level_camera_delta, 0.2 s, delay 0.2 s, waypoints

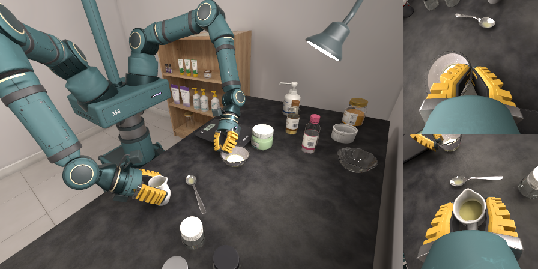R -160 408 399, 74 62 27, 35 -1 -94, 47. L 34 420 569, -29 63 -72, -72 36 59, 1. Camera 459, -5 52 85, 100 10 0

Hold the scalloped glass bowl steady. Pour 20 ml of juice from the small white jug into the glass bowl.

R501501500500499499490 L500501500500500500499
